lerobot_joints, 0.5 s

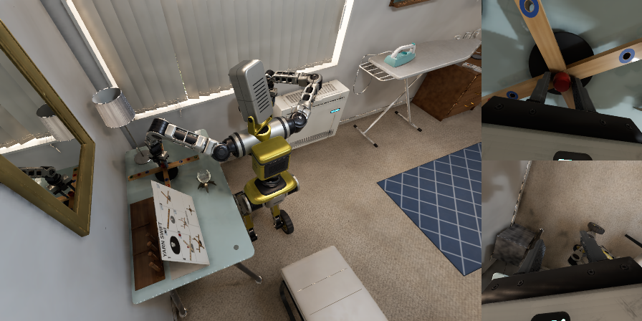R joints 115 54 -114 97 -76 84 -88, 460 -283 951, 0 0 -100, -79 -62 0, 64. L joints -41 133 -17 87 -32 40 120, 375 528 829, 0 1 -100, -64 -77 0, 40. Torso joints 357. Base. Camera -714 399 1947, 61 -22 -76, -42 -90 -7
{"right_j1.pos": 114.8, "right_j2.pos": 53.9, "right_j3.pos": -114.4, "right_j4.pos": 97.4, "right_j5.pos": -76.3, "right_j6.pos": 84.3, "right_j7.pos": -88.3, "right_grip.pos": 58, "left_j1.pos": -41.0, "left_j2.pos": 132.7, "left_j3.pos": -17.0, "left_j4.pos": 87.2, "left_j5.pos": -32.2, "left_j6.pos": 40.1, "left_j7.pos": 119.5, "left_grip.pos": 36, "t1.pos": 356.9, "forward.pos": 0.0, "left.pos": 0.0, "turn_left.pos": 0.0}

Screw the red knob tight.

{"right_j1.pos": 114.8, "right_j2.pos": 53.9, "right_j3.pos": -114.4, "right_j4.pos": 97.4, "right_j5.pos": -76.2, "right_j6.pos": 84.3, "right_j7.pos": -88.4, "right_grip.pos": 58, "left_j1.pos": -44.5, "left_j2.pos": 139.7, "left_j3.pos": -22.8, "left_j4.pos": 87.2, "left_j5.pos": -14.9, "left_j6.pos": 37.0, "left_j7.pos": 152.9, "left_grip.pos": 36, "t1.pos": 356.9, "forward.pos": 0.0, "left.pos": 0.0, "turn_left.pos": 0.0}
